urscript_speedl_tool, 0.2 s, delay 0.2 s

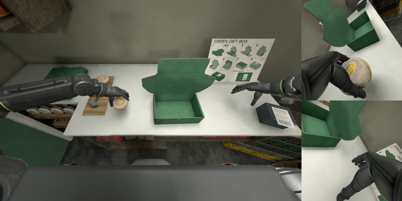R 479 422 311, 0 100 0, -60 0 80, 81, tips 13 -10 103, 18 89 104, 4 89 105, -10 90 103, -23 85 87. L -169 453 306, -2 100 2, -88 -1 -47, 79, tips 13 5 104, 18 -86 105, 3 -86 105, -10 -81 102, -23 -80 89. Base. Head 0 55. Camera 1400, 0 82 57, 100 0 0

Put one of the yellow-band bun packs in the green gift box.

speedl(in_tool([-0.002, -0.001, 0.001, 0.00, 0.00, 0.00]), a=5) # right
rq_move(1) # right
set_thumb([0.000, 0.000, 0.000]) # right
set_index([0.000, 0.000, 0.000]) # right
set_middle([0.000, 0.000, 0.000]) # right
set_ring([0.000, 0.000, 0.000]) # right
set_little([0.000, 0.000, 0.000]) # right
speedl(in_tool([0.121, -0.206, -0.005, 0.00, -0.07, 0.29]), a=5) # left
rq_move(12) # left
set_thumb([0.000, 0.000, 0.000]) # left
set_index([0.000, 0.000, 0.000]) # left
set_middle([0.000, 0.000, 0.000]) # left
set_ring([0.000, 0.000, 0.000]) # left
set_little([0.000, 0.000, 0.000]) # left
set_base([0.000, 0.000, 0.00])
set_head([0.00, 0.00])
